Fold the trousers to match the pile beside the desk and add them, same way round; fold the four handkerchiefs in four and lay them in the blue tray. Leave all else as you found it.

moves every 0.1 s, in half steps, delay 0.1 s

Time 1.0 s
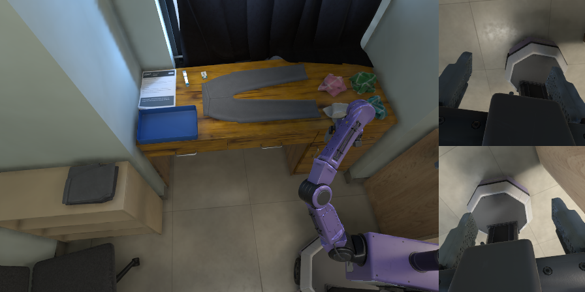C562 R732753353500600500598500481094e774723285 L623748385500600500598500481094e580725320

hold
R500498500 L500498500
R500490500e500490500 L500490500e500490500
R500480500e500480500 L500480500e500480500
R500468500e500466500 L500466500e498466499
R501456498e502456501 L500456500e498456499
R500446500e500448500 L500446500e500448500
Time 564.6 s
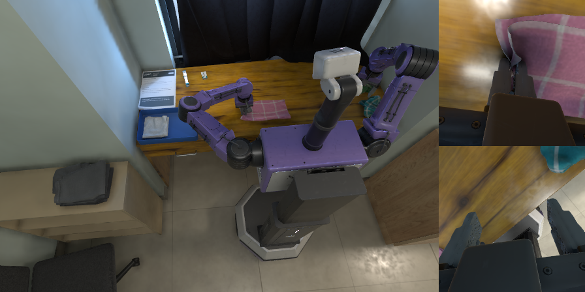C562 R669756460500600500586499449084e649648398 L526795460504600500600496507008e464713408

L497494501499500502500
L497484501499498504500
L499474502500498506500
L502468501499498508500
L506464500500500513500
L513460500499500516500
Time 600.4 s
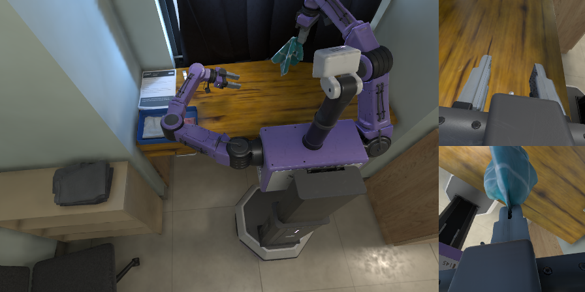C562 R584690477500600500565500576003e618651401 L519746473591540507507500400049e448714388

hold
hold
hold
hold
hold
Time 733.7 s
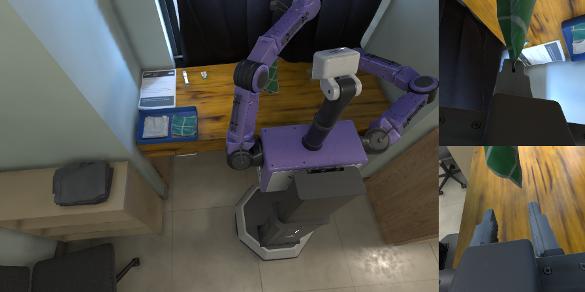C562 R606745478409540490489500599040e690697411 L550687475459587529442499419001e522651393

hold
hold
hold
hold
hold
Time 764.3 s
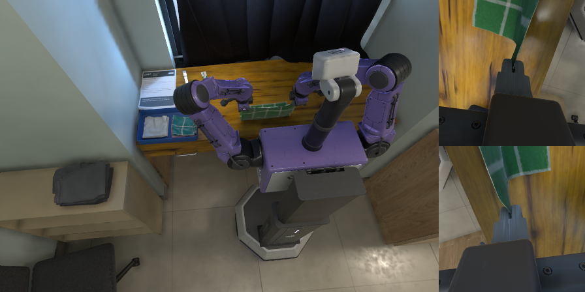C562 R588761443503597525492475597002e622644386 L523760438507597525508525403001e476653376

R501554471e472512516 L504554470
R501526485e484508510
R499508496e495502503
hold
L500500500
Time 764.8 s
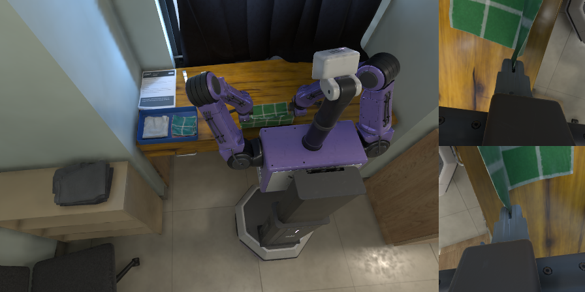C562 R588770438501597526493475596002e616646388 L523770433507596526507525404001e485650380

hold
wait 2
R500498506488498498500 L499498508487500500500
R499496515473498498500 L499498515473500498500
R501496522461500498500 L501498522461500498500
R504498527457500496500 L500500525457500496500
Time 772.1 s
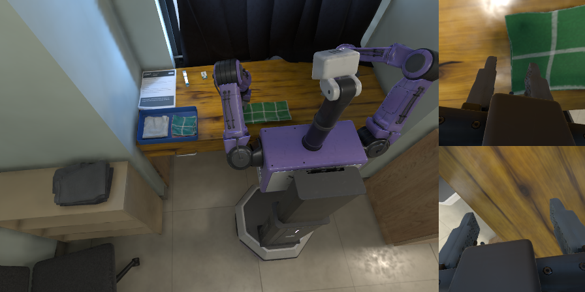C562 R627751464494600502535500594090e657652398 L522783461501600500598499482037e505664409

R532474485501510503500 L502500488499470502500
R532474485501510503500 L502500488499470502500
R530476485501510503500 L502500488499470502500
R522482490500508500500 L501500490499478502500
R512490496 L502500494
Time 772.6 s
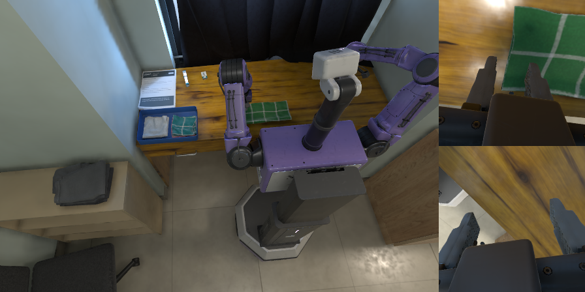C562 R635746461492600503542500591090e662650390 L522783458500600500600500507037e510662408

hold
R502500501500500500500
R500500500
hold
L503508499
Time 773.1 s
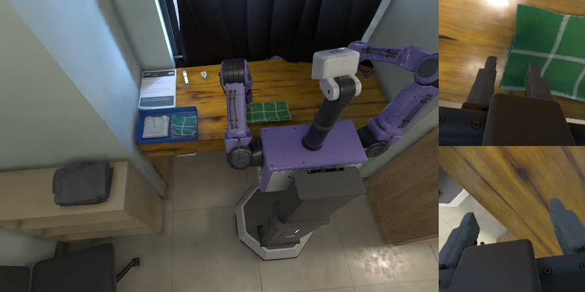C562 R635745461492600503543500590090e663649390 L523783458500600500600500508037e510662408

L507530498501500496500
L509552499500500494500
L509562499
L504552499
L503532499
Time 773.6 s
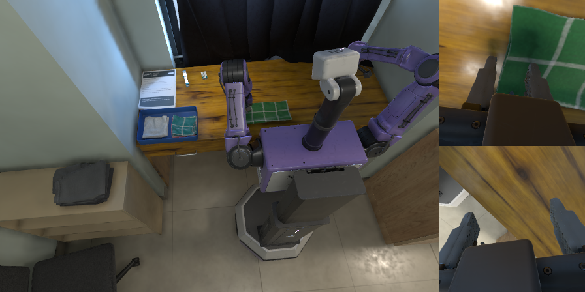C562 R635745461492600503543500590090e663649389 L524791458502600500600498508037e510666411

hold
hold
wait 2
L500502500
L500504500
L500506500
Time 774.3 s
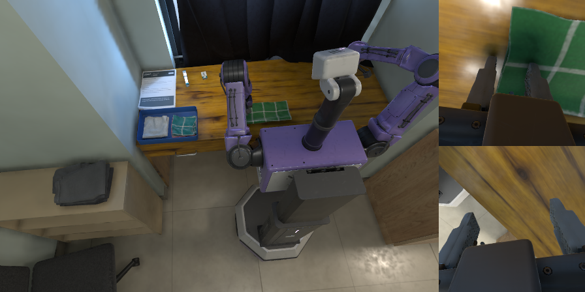C562 R635745461492600503543500590090e663649390 L524794458502600500600498508037e510669413

L500508500
L500508500
L498508499
L498508499
hold
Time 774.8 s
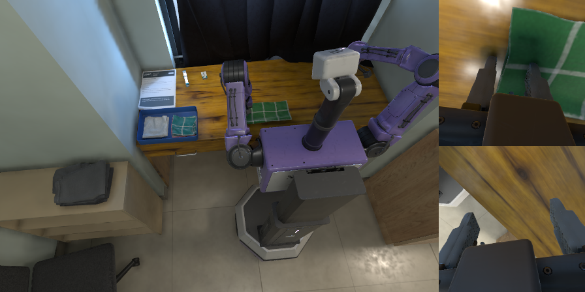C562 R635745461492600503543500590090e663649390 L524795458503600500600497508037e511670414

hold
hold
L500508500499500502492
hold
L498508499500500500493
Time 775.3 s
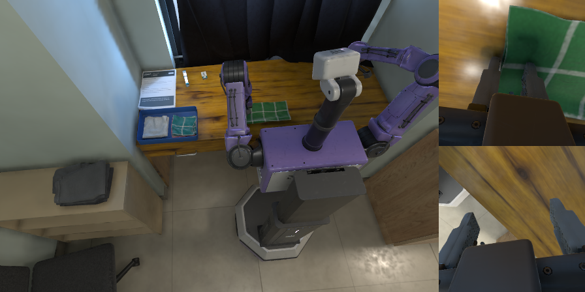C562 R635745460492600503543500590090e663649390 L524795458503600500600497508029e510670414

hold
L496508499500500500495
L496508499498500499500
L496508499498500499491
L498508499498500499491
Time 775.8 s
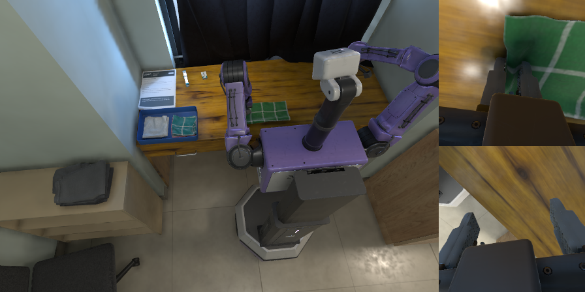C562 R635745460492600503543500590090e663649390 L524795458504600501600496508009e510670414

L499508497500500500495
L497508497500500500495
hold
hold
L499506497
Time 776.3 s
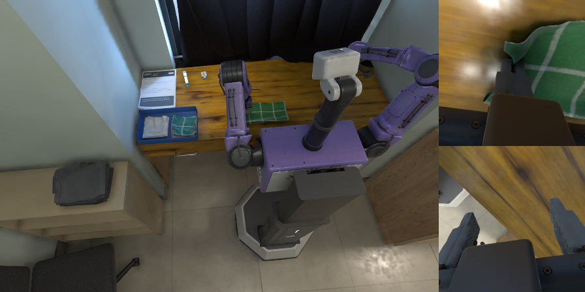C562 R635745461492600503543500590090e663649390 L524795458504600501600496508003e509670414

L499508497499500502490
hold
hold
hold
hold
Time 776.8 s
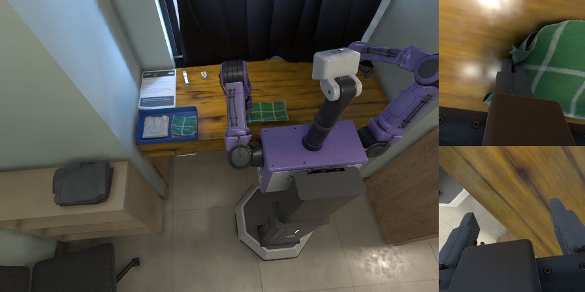C562 R635745461492600503543500590090e663649390 L524795458504600501600496509003e510670414

L494492498
L488484498497502503500
L484474497498502506500
L480468496497502508500
L464458494
L449452496
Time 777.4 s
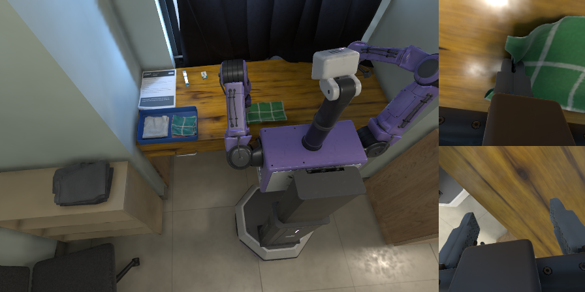C562 R635745461492600503543500590090e663649389 L522791457501600500600499507003e510667412

L454464498
hold
hold
hold
hold
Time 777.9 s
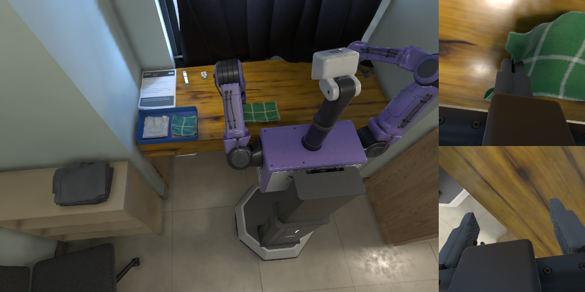C562 R635745461492600503543500590090e663649389 L515785457500600499600500507003e506663408

hold
hold
Le479504499
Le452510499
Le429516499
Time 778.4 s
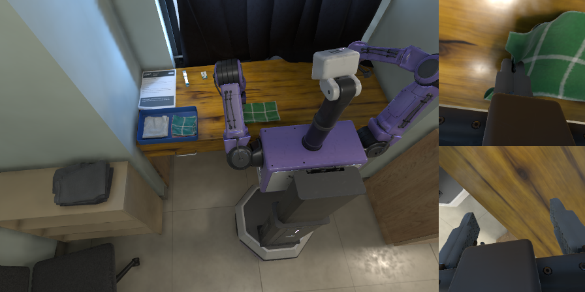C562 R635745461492600503543500590090e663650389 L515785457500600499600500507003e503664408

Le418522498
Le415530497
L500500500e413538496
Le411546494
L490498499e413548488
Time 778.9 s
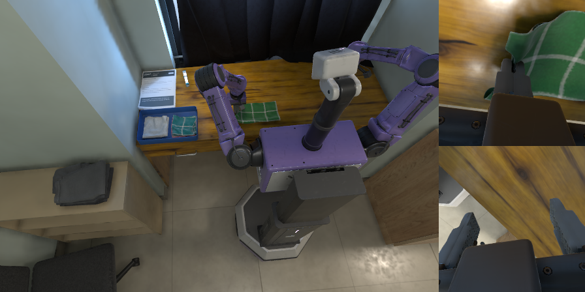C562 R635745461492600503543500590090e663649390 L515785457500600499600500507003e489668407

L455500496e420538475
L420500493e426524463
L397502487e431514454
L391502487e436512451
L391504487e440514451
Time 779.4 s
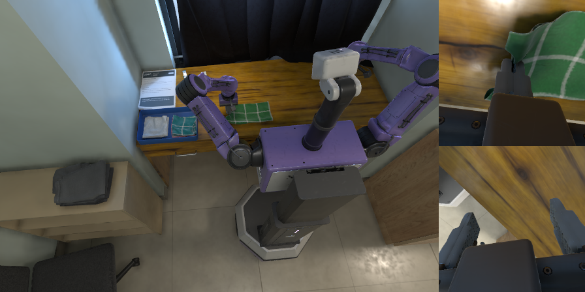C562 R635745461492600503543500590090e663650389 L500785455501600499600499508003e468676399

L401500488501500504500e454510455
L432492490500498513500
L464484494499498523500
L488476498499500529500
L500474500498500533500
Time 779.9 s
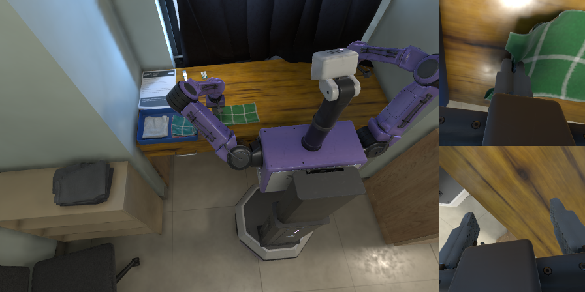C562 R635745461492600503543500590090e663650389 L486784453493600499599507508003e464676394

L510476501497500535500
L519478500498500539500
L525478502497500541500e599468545
L527478502496500543500e604476543
L528478503496500543500e607484540
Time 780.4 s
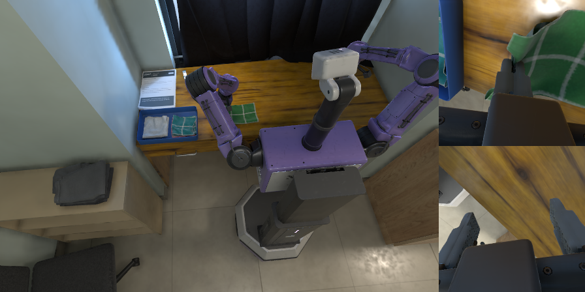C562 R635745461492600503543500590090e663650389 L489779453466594497594534508003e481667402

L531480502496500543500e610490537
L535484501497500541500
L542490501498500537500
L546494502497500535500
L547496503497500535500e599528526
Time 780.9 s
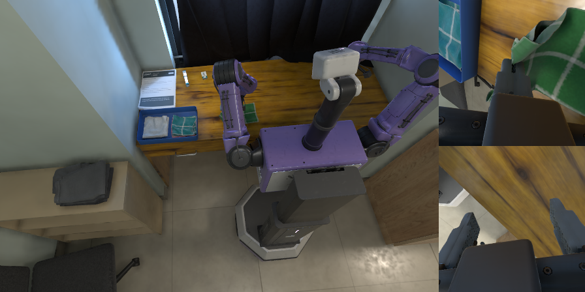C562 R635745461492600503543500590090e663649390 L496776454440580495579560507003e504665410

L549496504497500535500e589536525
L545498504498500533500e578536519
L531498502
hold
hold
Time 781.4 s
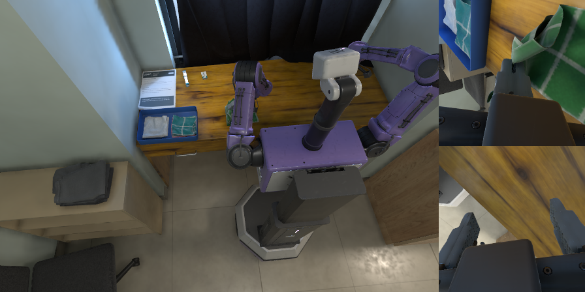C562 R635745461492600503543500590090e663649389 L505775455424564493564576505003e523672415

hold
hold
L524510504500502506500e520520511
L550520508500502513500e528544522
L570528511501502517500e534566532
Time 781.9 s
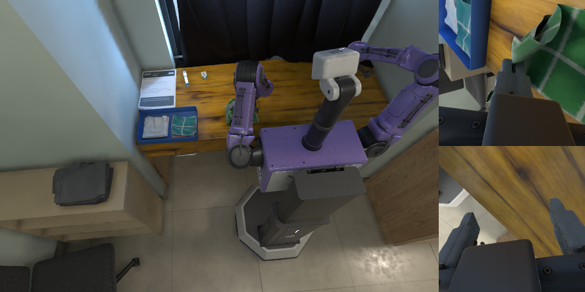C562 R635745461492600503543500590090e663649390 L507776455423563494563577505003e523672415

L573530514501500517500e527574532
L571532513e515572530
L568534512499500502500e503568528
L566534509e494564525
L565534509500502494500e502558520
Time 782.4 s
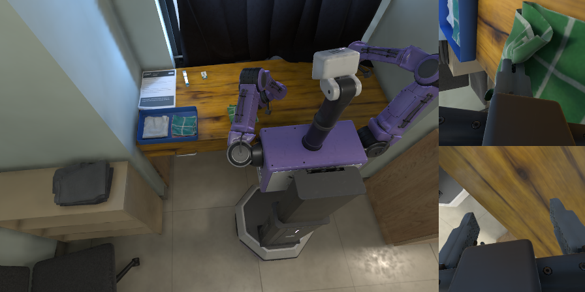C562 R635745461492600503543500590090e663649389 L523782458418557493557582504003e528687422

L560536509501500490500e506548513
L554534509503500486500e508534507
L549534506503500484500e509528505
L544532506501500484500e508522503
L530524504500500487500e506516502
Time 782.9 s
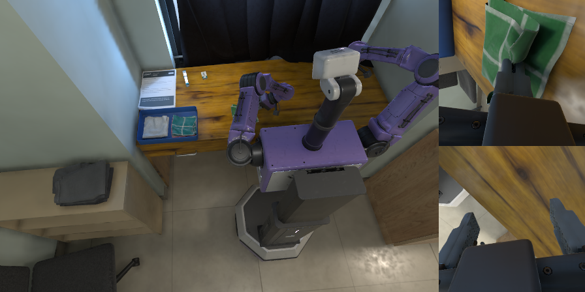C562 R635745461492600503543500590090e663649390 L536790460424564494564577505003e530698425

Le499508502
L506504500
hold
hold
hold
L498496499502500494519
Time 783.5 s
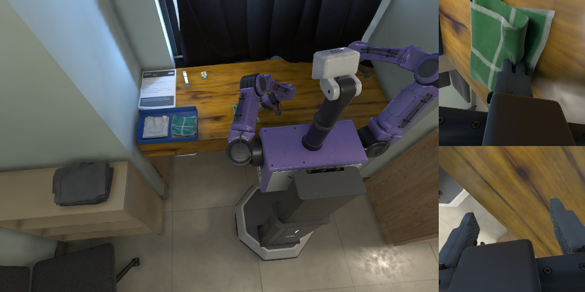C562 R635745461492600503543500590090e663649390 L538792460426567494567574505003e530699425

L497494497502500488500
L497492495501500484500
L499494496502500482500
L506494494503500480500
L512496489501500477500
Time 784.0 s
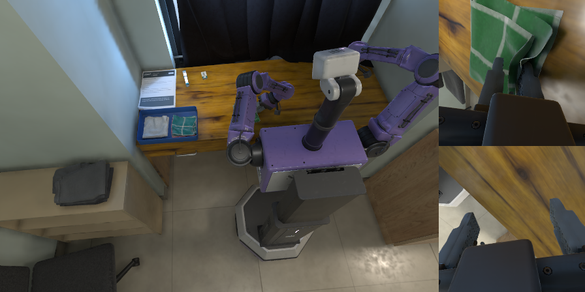C562 R635745461492600503543500590090e663649390 L537791460431572495572569506022e525695425

L517498487501500477500
L518500485501500477500e460486499
L523500487501500477500e462490500
L529502489501500477500
L535502490502500475500
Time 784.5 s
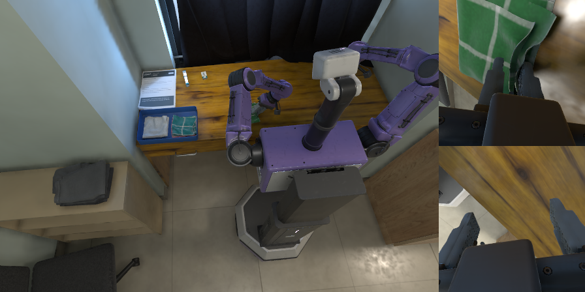C562 R635745461492600503543500590090e663649390 L541790457444583496582556507022e517691425

L534498492502500475508
L525484496502500475500
L515468499501500477500
L508456501501500477500e446474486
L499454502501500477512
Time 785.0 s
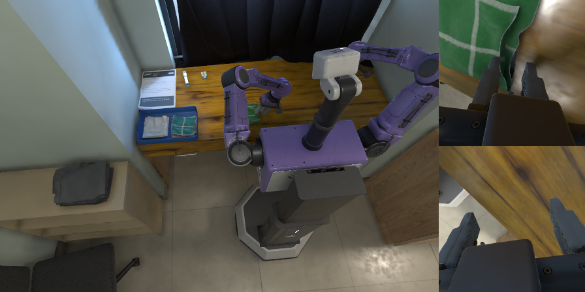C562 R635745461492600503543500590090e663649390 L547787456461592498592539507030e509687423

L474460502502500475500
L444468503501500473500
L422476501501500473500e373494462
L413478501501500473500
L411478502502500473500
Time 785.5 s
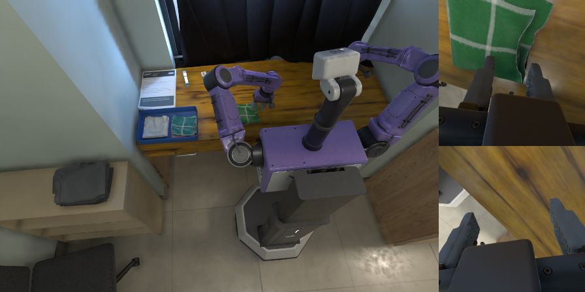C562 R635745461492600503543500590090e663650389 L540780456477597499597523507042e492683418

L417478502502500475500
L443486500502500482500
L471492499
L492498499
hold
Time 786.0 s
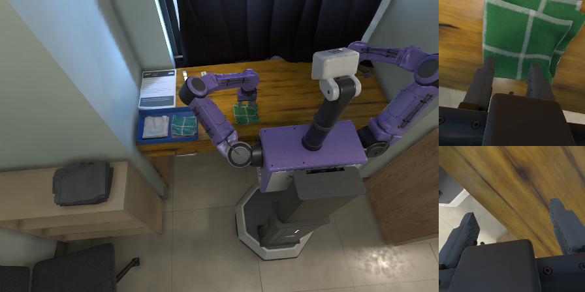C562 R635745461492600503543500590090e663649390 L525777456494600500600506507042e471685408

hold
hold
L475524500499500496491e477524492
L451550503499498489500e455544483
L432570503499498485500e441558474
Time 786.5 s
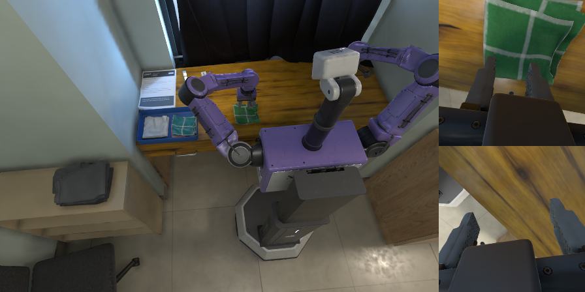C562 R635745461492600503543500590090e663650389 L524778456494600500600506507033e468688407

L432572503499498485500e444556471
L451566501499500489500
L475556500
L494536500
L500518500
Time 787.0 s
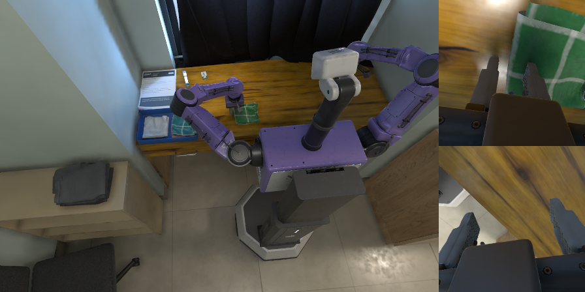C562 R635745461492600503543500590090e663649390 L513791457503600499600497508033e461696403

hold
hold
hold
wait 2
L500502500
hold
